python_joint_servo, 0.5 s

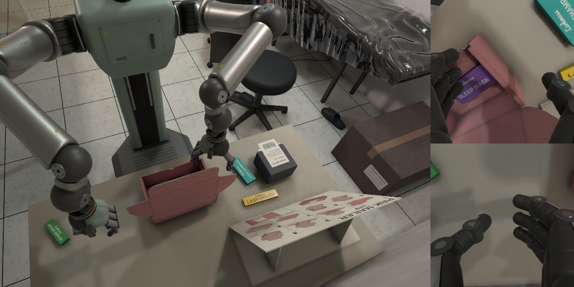R joints 116 24 -130 73 -69 30 46, 644 -254 119, 0 -1 -100, 1 100 -1, 26, tips 0 -23 145, 23 21 147, 0 21 147, -23 21 147. L joints 115 25 -117 97 -72 20 29, 549 136 118, 0 0 -100, 66 75 0, 100, tips 0 60 145, 23 -58 147, 0 -58 146, -23 -58 146. Torso joints 656. Base. Camera 970 -94 898, -51 28 -81, 39 92 7
right.servo_j([2.018, 0.422, -2.276, 1.270, -1.207, 0.529, 0.805])
right.gripper.move(0.026)
right.move_thumb(0.000, -0.023, 0.145)
right.move_index(0.023, 0.021, 0.147)
right.move_middle(0.000, 0.021, 0.147)
right.move_ring(-0.023, 0.021, 0.147)
left.servo_j([2.011, 0.438, -2.037, 1.698, -1.251, 0.354, 0.502])
left.gripper.move(0.100)
left.move_thumb(0.000, 0.060, 0.145)
left.move_index(0.023, -0.058, 0.147)
left.move_middle(0.000, -0.058, 0.146)
left.move_ring(-0.023, -0.058, 0.146)
torso.move(0.656)
base.move(0.000, 0.000, 0.000)

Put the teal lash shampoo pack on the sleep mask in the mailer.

right.servo_j([2.017, 0.420, -2.276, 1.267, -1.207, 0.530, 0.805])
left.servo_j([1.956, 0.575, -2.080, 1.662, -1.253, 0.284, 1.111])
left.gripper.move(0.101)
left.move_index(0.023, -0.058, 0.146)
left.move_middle(0.000, -0.059, 0.146)
